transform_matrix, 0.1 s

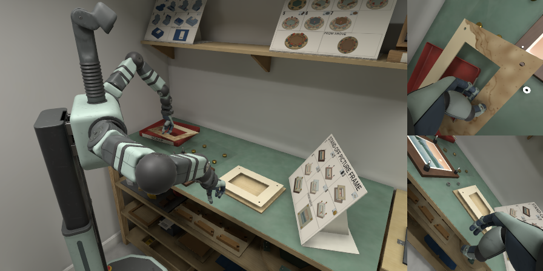R 412 -256 973, 0 0 -100, 86 51 0, 31, tips 12 18 104, 20 61 106, 5 61 105, -8 34 56. L 376 414 963, -58 -27 -76, -69 -33 64, 10, tips 13 -29 104, 20 -52 106, 5 -51 105, -8 -34 54. Base. Camera 91 -967 1617, 33 84 -43, 93 -37 -1
right matrix: -0.510 0.860 0.004 0.412 0.860 0.510 -0.002 -0.256 -0.004 0.002 -1.000 0.973; gripper: 0.031; thumb: 0.012 0.018 0.104; index: 0.020 0.061 0.106; middle: 0.005 0.061 0.105; ring: -0.008 0.034 0.056
left matrix: 0.430 -0.688 -0.584 0.376 -0.903 -0.333 -0.273 0.414 -0.007 0.645 -0.764 0.963; gripper: 0.010; thumb: 0.013 -0.029 0.104; index: 0.020 -0.052 0.106; middle: 0.005 -0.051 0.105; ring: -0.008 -0.034 0.054
base: 0.000 0.000 0.000

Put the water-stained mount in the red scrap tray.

right matrix: -0.510 0.860 0.003 0.412 0.860 0.510 -0.002 -0.256 -0.003 0.002 -1.000 0.973; thumb: 0.012 0.017 0.105
left matrix: 0.485 -0.660 -0.574 0.377 -0.875 -0.374 -0.308 0.467 -0.011 0.651 -0.759 0.964; gripper: 0.009; index: 0.020 -0.051 0.105; middle: 0.005 -0.049 0.105
base: 0.000 0.000 -0.001
